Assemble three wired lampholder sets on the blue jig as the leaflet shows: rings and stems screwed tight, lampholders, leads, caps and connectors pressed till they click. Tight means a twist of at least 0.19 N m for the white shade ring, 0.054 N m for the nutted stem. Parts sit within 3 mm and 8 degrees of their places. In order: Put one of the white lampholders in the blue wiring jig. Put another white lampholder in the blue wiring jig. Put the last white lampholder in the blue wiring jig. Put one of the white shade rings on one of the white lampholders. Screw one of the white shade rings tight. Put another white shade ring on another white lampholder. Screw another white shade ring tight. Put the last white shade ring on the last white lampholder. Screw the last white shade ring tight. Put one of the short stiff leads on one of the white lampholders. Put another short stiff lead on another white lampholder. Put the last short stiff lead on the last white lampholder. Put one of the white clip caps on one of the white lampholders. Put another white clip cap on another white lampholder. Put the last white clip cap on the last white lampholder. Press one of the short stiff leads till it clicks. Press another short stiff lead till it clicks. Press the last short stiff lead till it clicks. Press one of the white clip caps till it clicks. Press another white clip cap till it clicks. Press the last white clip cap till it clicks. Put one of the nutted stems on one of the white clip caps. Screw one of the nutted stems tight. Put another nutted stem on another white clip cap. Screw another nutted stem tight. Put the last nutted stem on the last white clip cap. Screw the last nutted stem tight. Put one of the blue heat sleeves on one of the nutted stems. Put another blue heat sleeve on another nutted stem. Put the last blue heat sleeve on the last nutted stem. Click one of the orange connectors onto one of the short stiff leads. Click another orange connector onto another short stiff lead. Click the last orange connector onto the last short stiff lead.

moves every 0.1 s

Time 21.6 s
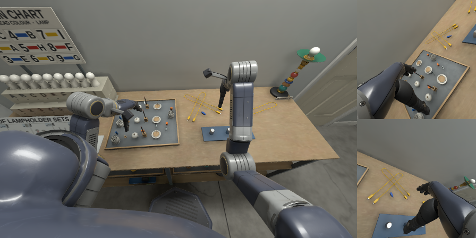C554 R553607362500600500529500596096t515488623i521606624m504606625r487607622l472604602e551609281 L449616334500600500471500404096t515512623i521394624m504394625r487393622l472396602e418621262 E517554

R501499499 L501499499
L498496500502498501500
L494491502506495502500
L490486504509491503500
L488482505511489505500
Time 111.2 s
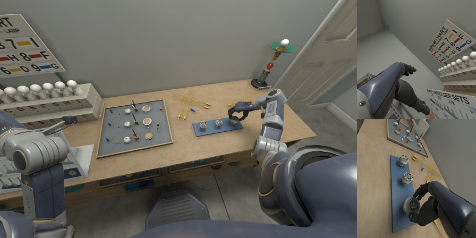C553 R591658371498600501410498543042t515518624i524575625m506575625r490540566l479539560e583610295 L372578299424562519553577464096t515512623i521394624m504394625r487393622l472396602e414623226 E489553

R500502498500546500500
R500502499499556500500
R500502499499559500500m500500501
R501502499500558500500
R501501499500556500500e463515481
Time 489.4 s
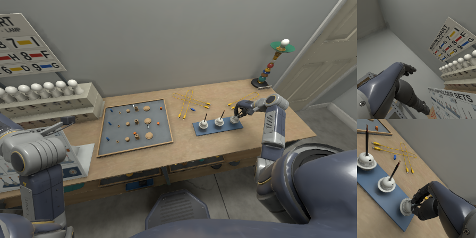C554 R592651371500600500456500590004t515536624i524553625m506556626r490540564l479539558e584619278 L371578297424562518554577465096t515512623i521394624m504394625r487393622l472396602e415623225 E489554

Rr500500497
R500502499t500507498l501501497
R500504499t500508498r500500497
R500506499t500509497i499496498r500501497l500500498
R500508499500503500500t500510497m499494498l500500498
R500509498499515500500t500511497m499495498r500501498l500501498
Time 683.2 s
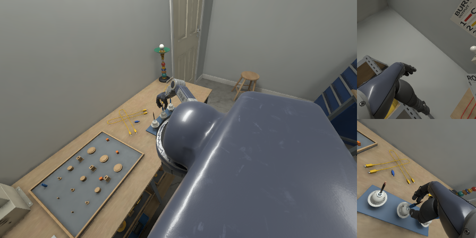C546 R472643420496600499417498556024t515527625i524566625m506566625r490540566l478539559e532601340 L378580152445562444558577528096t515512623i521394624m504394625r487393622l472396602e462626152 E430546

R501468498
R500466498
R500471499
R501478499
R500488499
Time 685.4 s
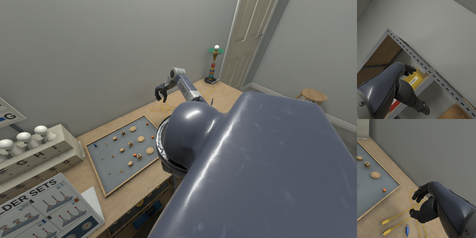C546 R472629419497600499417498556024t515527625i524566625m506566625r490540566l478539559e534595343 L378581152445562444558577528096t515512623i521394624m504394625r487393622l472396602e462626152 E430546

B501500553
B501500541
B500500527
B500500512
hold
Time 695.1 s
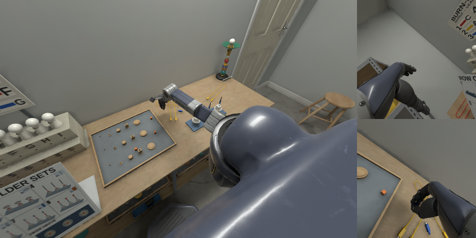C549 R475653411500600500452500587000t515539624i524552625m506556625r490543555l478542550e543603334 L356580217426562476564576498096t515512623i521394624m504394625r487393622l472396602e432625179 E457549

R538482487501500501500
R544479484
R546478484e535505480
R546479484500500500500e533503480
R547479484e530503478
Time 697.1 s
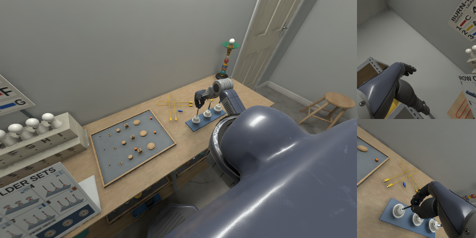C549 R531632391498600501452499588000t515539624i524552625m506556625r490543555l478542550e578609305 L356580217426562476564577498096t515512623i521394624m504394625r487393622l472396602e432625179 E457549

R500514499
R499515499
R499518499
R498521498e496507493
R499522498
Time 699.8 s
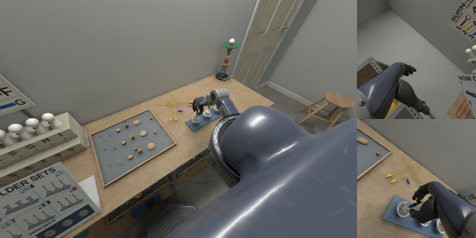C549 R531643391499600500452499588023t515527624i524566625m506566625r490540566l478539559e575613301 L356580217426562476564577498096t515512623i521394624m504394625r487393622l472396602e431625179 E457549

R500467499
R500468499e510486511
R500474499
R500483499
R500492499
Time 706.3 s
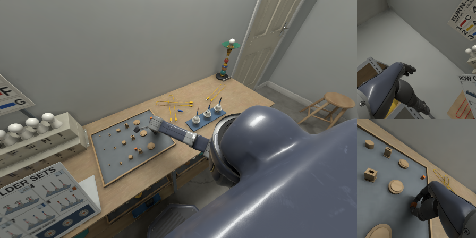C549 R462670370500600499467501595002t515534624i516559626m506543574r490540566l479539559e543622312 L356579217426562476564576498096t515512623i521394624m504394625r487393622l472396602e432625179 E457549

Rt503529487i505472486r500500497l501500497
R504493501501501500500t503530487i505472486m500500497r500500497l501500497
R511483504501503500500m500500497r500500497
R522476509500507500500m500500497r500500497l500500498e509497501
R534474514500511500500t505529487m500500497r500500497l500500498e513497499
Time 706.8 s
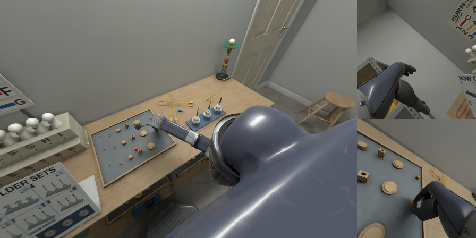C549 R466664372500600500472500596000t514535624i516558625m506544569r490540561l479539555e545622312 L356580217426562476564576498096t515512623i521394624m504394625r487393622l472396602e432625179 E457549

R541475517500513500500e514499496
R543476518500513500500m500500497r500501497l500501498e513499496
R543476518501513500500e513497499
R544476518501514500500m500500497l500501498e512496501
R544476518500514500500e511495503
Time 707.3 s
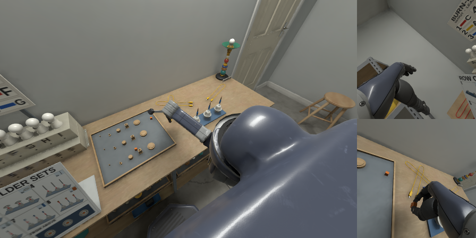C549 R489651382500600501497499600000t514536624i516558625m506544565r490541557l479540552e552621310 L356580217426562476564576498096t515512623i521394624m504394625r487393622l472396602e432625179 E457549

R543475518500513500500t506529487m500501498r499501499l500501499e510493505
R543475518501513499500e510492507
R543476518501514499500e510491508
R543476517500514500500r500502499e510490509
R544476517500513500500e511489510
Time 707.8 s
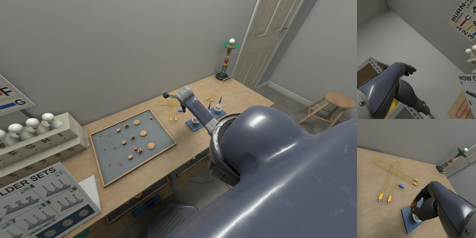C549 R512638393500600502523498597001t515535624i516558625m506545563r490542556l478541551e558617314 L356580217426562476564577498096t515512623i521394624m504394625r487393622l472396602e432625179 E457549

R543475518501513499500e511487512
R543475518501514499500
R543475518501514499500
R543476517501513500500
R543476517500513500500e510481514
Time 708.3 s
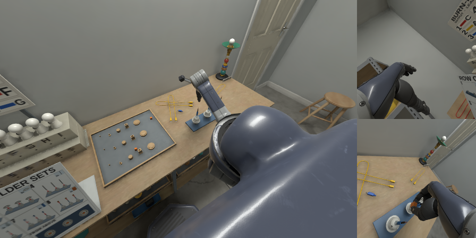C549 R536625403501600503547497588001t515535624i516558625m506545563r490543556l478541551e563610320 L356579217426562476564577498096t515512623i521394624m504394625r487393622l472396602e432625179 E457549

R543475518500514499500e511478515
R544475518501514499500e509478515
R543475517501513499500e507479514
R543475517501513499500e506477515
R543475517501514499500e506475515
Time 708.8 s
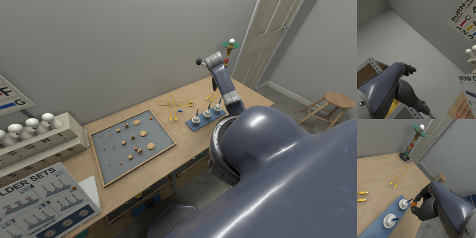C549 R559612414503600502568496574001t515535624i516558625m506545563r490543556l478541551e567597328 L356580217426562476564577498096t515512623i521394624m504394625r487393622l472396602e431625179 E457549

R541486516501513500500e504479512
R537504515501512500500e501488507
R528523511501509499500t506529487m500500499e498500501
R514537505e496512495
R503540500501501499500e496517491
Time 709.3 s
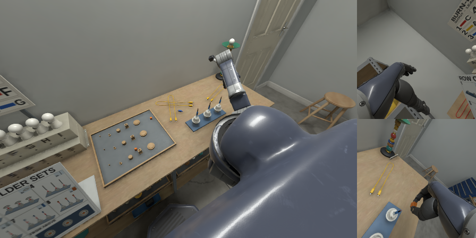C549 R576617421503600502580496560001t516535624i516558625m506545563r490543556l478541551e568593330 L356579217425562476564577498096t515512623i521394624m504394625r487393622l472396602e431625179 E457549

R499533498
R499521498
hold
hold
hold
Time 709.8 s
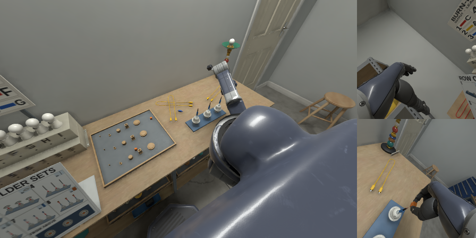C549 R576628421504600503580495560001t516535624i516558625m506545562r490543556l478541551e567598328 L356580217426562476564577498096t515512623i521394624m504394625r487393622l472396602e432625179 E457549

hold
hold
R499499498
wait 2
R500498499
hold
R500499499
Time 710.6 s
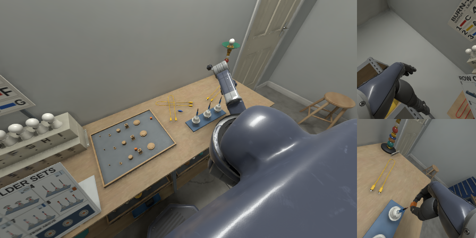C549 R576627421504600503580495560001t516535624i516558625m506545562r490543556l478541551e567598328 L356580217426562476564577498096t515512623i521394624m504394625r487393622l472396602e432625179 E457549

R498502499499502502500
R496505499498504503500
R496506500499503502500
R498508499500502501500
R500508499500501501500
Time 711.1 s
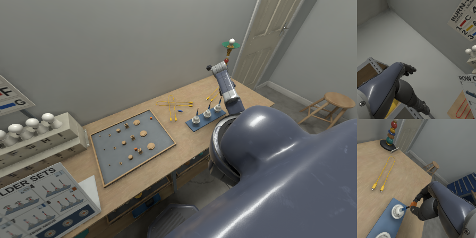C549 R574631421501600501583499556001t516535624i516558625m506545562r490543556l478541551e565598329 L356580217426562476564577498096t515512623i521394624m504394625r487393622l472396602e432625179 E457549

R501507499
hold
R500501499
hold
hold
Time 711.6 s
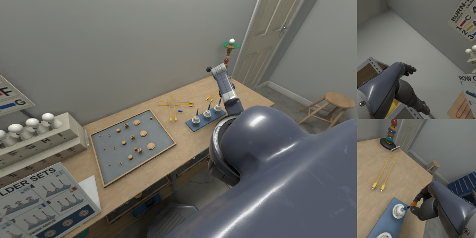C549 R574633421500600501583499556001t516535624i516558625m506545562r490543556l478541551e564598329 L356580217426562476564577498096t515512623i521394624m504394625r487393622l472396602e432625179 E457549

hold
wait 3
R501500499
hold
hold
hold
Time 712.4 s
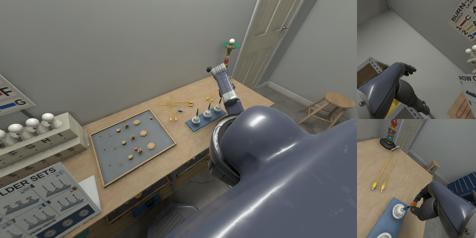C549 R575633421500600501583499556001t516535624i516558625m506545562r490543556l478541551e565598329 L356580217426562476564577498096t515512623i521394624m504394625r487393622l472396602e432625179 E457549

R500502499
R500505499
R500507498
R500509498
R500511499
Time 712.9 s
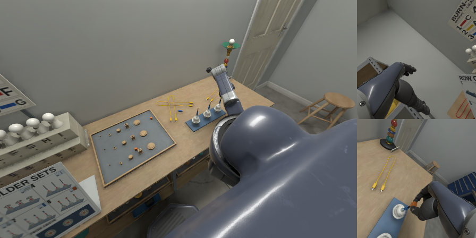C549 R575633422501600502583498556001t516536624i516558625m506545562r490543556l478541551e565599329 L356580218426562476564576499096t515512623i521394624m504394625r487393622l472396602e432625180 E457549

R500513499
R501515498
R501501501500500500500
hold
hold
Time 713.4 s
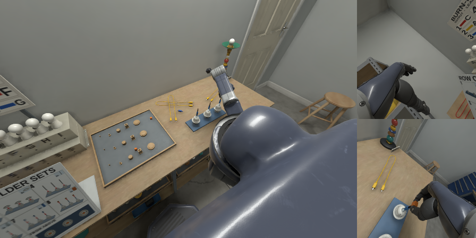C549 R574635422501600502583498556001t517535624i516558625m506545562r490543556l478541551e564599328 L356580217426562475564577498096t515512623i521394624m504394625r487393622l472396602e431625179 E457549

hold
hold
hold
R500496496t502529487
R500496494
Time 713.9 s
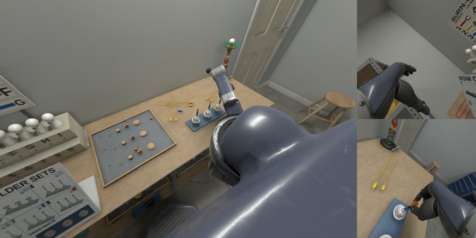C549 R575635421501600502583498556001t517535624i516558625m506545562r490543556l478541551e564599328 L356580217425562476564577498096t515512623i521394624m504394625r487393622l472396602e432625179 E457549

hold
hold
R499496498
hold
R500498498
hold
R500498498
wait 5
Rt501528488
Rt500514495i502486495
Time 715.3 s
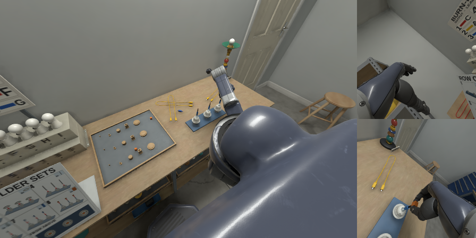C549 R575635421501600502583498556001t517535624i516558625m506545562r490543556l478541551e564600328 L356580217426562476564577498096t515512623i521394624m504394625r487393622l472396602e432625179 E457549

R500496498t500499500i500501500
R500495498t500498500i500502500
Rt500497500i500502500
Rt500497500i499503500
Rt499494500i499506500m500499503r500498502l500499502
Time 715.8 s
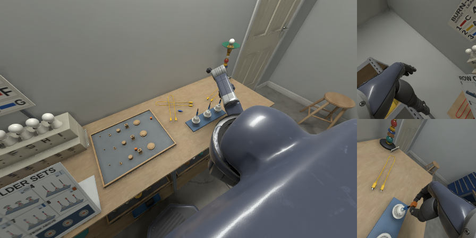C549 R575634421501600502583498556007t517531624i516562626m506545562r490543556l478541551e564600328 L356580217426562476564577498096t515512623i521394624m504394625r487393622l472396602e432625179 E457549

Rt499495500m500499504r500499504l501497503
Rm500499508r500497504l501498505
Rt499499500r500499505
Rr500500504
Rm500500502r500500504l500500502
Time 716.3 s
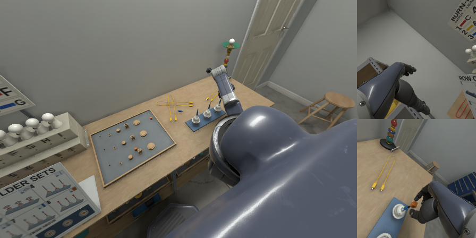C549 R575634421501600502583498556013t515527624i515567626m506543571r490541563l479539557e564600328 L356580217426562476564577498096t515512623i521394624m504394625r487393622l472396602e432625179 E457549

Rm500500502r500500502l500500502
Rm500500502r500500502
Rm500500502r500500502l500500502
R499489499m500500502
R499474499
R487472497500496500500
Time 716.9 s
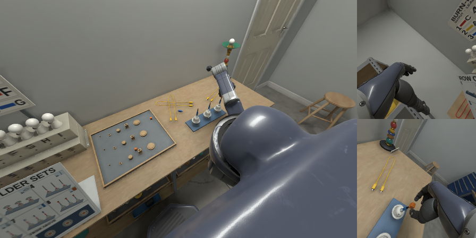C549 R574629421501600502583498556013t515527624i515567626m506543574r490540566l478539559e565598329 L356580217426562476564577498096t515512623i521394624m504394625r487393622l472396602e432625179 E457549

R469484494500491500500
R456498492500487500500
R451509491499486500500e492513495
R450515491499486500500e491513494
R450516491500486500500e489513495
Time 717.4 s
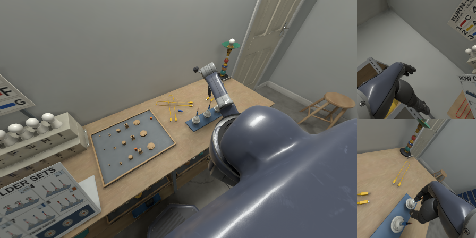C549 R552629417501600502568498573013t515527624i515567626m506543574r490540566l478539560e561603327 L356580217426562476564576498096t515512623i521394624m504394625r487393622l472396602e432625179 E457549

R450516492500485501500e488512495
R450516492500485501500e488510497
R450516491500486500500
R450516491500486500500
R450516491499486501500
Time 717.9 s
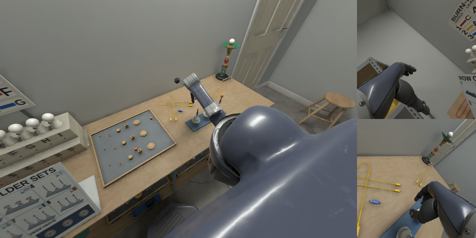C549 R525638413500600502546498589013t515527624i515567626m506543574r490540566l478539560e555609325 L356580217426562476564577498096t515512623i521394624m504394625r487393622l472396602e432625179 E457549

R450516492499485500500
R451516491500485500500e487503503
R451516491500486501500e487501503
R450516492500486501500e484501504
R450516492500486500500e482500505
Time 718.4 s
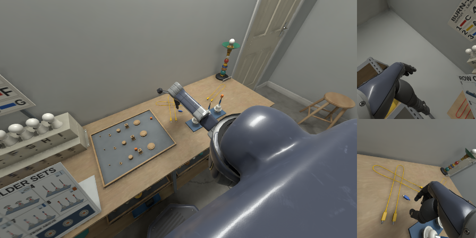C549 R497648408500600501520499598013t515527624i515567626m506543574r490540566l478539560e546611326 L356580217426562476564577498096t515512623i521394624m504394625r487393622l472396602e432625179 E457549

R450516491500485500500e482499506
R450515492500485500500
R451515492500486501500
R451515492500486501500
R452515492500486500500
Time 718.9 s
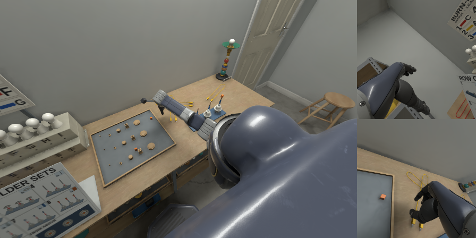C549 R470657404500600500492500600013t515527624i515567626m506543574r490540566l478539560e535610329 L356580217426562476564577498096t515512623i521394624m504394625r487393622l472396602e432625179 E457549

R454515492501487500500
R461513493500489501500
R470509494500491501500e482493505
R482504496501494501500e489495504
R494501498
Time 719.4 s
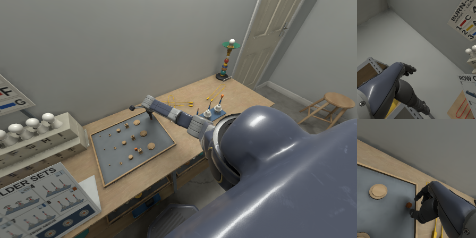C549 R451663401500600500474500596013t515527624i515567626m506543574r490540566l478539560e524607332 L357580217426562476564576498096t515512623i521394624m504394625r487393622l472396602e433625179 E457549

hold
hold
hold
hold
R500508501499499499500
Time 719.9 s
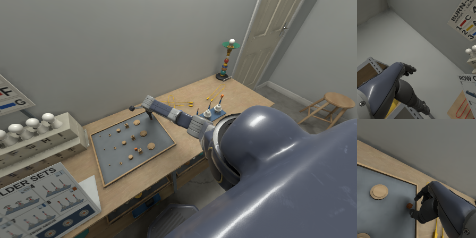C549 R451664401500600500473500596013t515527624i515567626m506543574r490540566l478539560e524607331 L356580217426562476564576498096t515512623i521394624m504394625r487393622l472396602e432625179 E457549

R499516502
R499516501500499500500
R500513499
R501508499
R501502499
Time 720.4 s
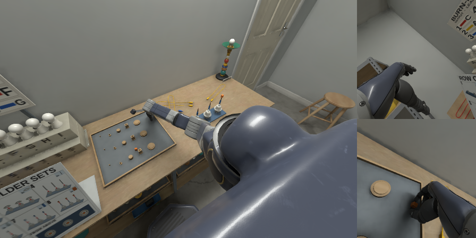C549 R450671401500600500472500596013t515527624i515567626m506543574r490540566l478539560e522607331 L356580217426562476564576498096t515512623i521394624m504394625r487393622l472396602e432625179 E457549

hold
hold
Rt500504500i500495500
Rt500505500i500494500
Rt500505500i500494500
Rt500504500i501494500
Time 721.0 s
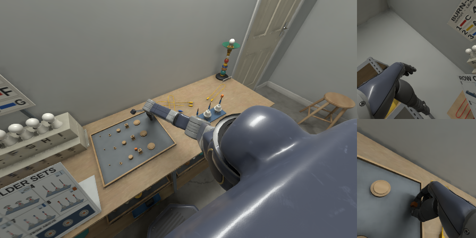C549 R450671401500600500472500596005t515532624i515561626m506543574r490540566l478539560e522607331 L356580217426562476564576498096t515512623i521394624m504394625r487393622l472396602e432625179 E457549

Rt500504500i501494500
Rt500504500i501494500
Rt499500500
Rt501511496i502488495m500500499r500500499l501500499
Rt502522491i504477489m500500497r500500497l501500497
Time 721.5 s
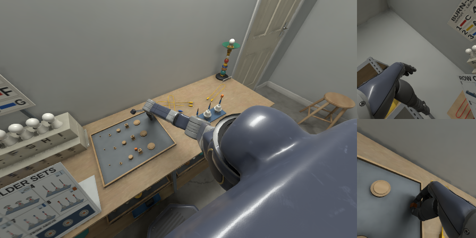C549 R450671401500600500472500596001t515533624i516556626m506543573r490540566l479539559e522607331 L356580217426562476564576498096t515512623i521394624m504394625r487393622l472396602e432625179 E457549

Rt504531486i506472484
R502498499m500500497r500500497
R508489500500499500500i505472485m500500497r500500497l501501497
R517480500m500500497
R532478501500497500500m500500497r500500497
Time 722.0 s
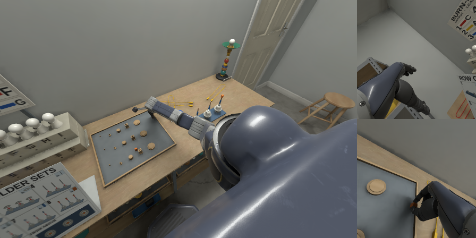C549 R455665401500600500471500596000t515535624i517555625m506543568r490540561l479540555e526608331 L357580217426562476564576498096t515512623i521394624m504394625r487393622l472396602e433625179 E457549

R544480502501496500500i505472485m500500497r500500497l500500498e539507494
R549481503501495501500e541506492
R549481502500495501500t505529487m500500497r500501497l500500498
R548481502500495500500
R548482502500496500500
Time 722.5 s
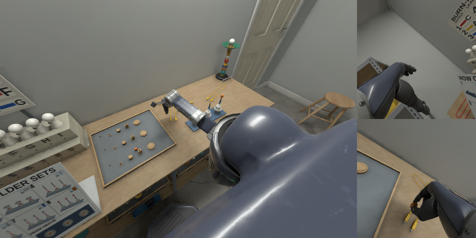C549 R481655403499600501462499593000t514535624i517555625m507544564r490541557l479540552e547612325 L356580217426562476564577498096t515512623i521394624m504394625r487393622l472396602e432625179 E457549

R549481502500496500500m500501498r499501499l500501499
R549481502500495500500e529498489
R549481502501495500500e528496490
R549481502501496500500t506530487r500502499l500501499
R549481502500496500500
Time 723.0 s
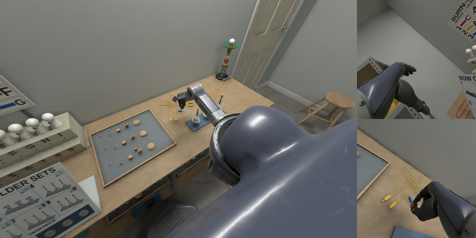C549 R508645405499600503455497589000t515535624i517555625m507545563r490543556l478541551e562611318 L356580217426562476564577498096t515512623i521394624m504394625r487393622l472396602e432625179 E457549

R549481502500495500500
R548481502500495500500
R548481502500496500500
R549481502500496500500e520487496
R549481502501495501500e520485497
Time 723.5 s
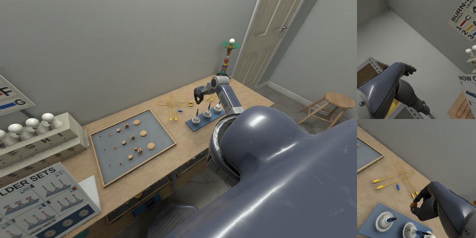C549 R534635407498600503447496585000t515535624i517555625m507545563r490543556l478542550e573607314 L356580217426562476564577498096t515512623i521394624m504394625r487393622l472396602e432625179 E457549

R547482502501495501500
R543483501500496500500
R534486501500497500500
R525489501500498500500
R513494500
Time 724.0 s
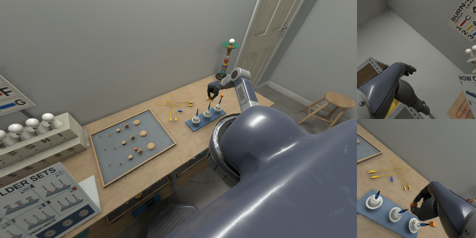C549 R553628409497600504442495581000t515535624i517555625m507545563r490543556l478542550e579601314 L356580217426562476564577498096t515512623i521394624m504394625r487393622l472396602e432625179 E457549

hold
hold
R499501497500502500500
R499503495500504499500
R499504494500505499500
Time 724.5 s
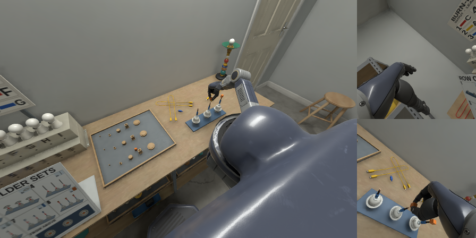C549 R553629408498600503445496583000t515535624i517555625m507545563r490543556l478542550e579601313 L356580217426562476564577498096t515512623i521394624m504394625r487393622l472396602e432625179 E457549

R499504495499505500500
R499505496499503500500
R499506498500502500500
R500506499
R500505500
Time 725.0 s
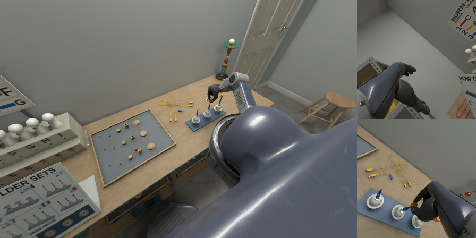C549 R553632407498600503449497586000t515535624i517555625m507545563r490543556l478542550e579604311 L356580217426562476564577498096t515512623i521394624m504394625r487393622l472396602e432625179 E457549

R500503500
R499501499t506530486i505473486
hold
hold
hold
